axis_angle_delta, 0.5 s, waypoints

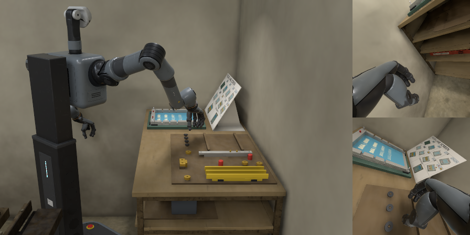R 441 -441 970, 0 3 -100, 99 13 1, 44, tips 17 16 123, 26 77 125, 6 77 125, -15 77 120. L 291 261 788, 1 0 -100, -100 0 -1, 30, tips 17 -24 124, 26 -70 125, 6 -70 125, -13 -41 66. Base. Camera -1003 -1460 1597, 75 59 -31, 62 -78 1

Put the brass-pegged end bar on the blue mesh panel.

right position: -4.6 -18.7 -0.5; rotation: -0.05 0.01 1.00 26.8; gripper: 4.4; thumb: 0.0 0.0 0.0; index: 0.0 0.0 0.0; middle: 0.0 -0.1 0.0; ring: 0.0 0.0 0.0
left position: 0.0 0.0 0.0; gripper: 3.0; thumb: 0.0 0.0 0.0; index: 0.0 0.0 0.0; middle: 0.0 0.0 0.0; ring: 0.0 0.0 -0.1
base: 0.0 0.0 0.0
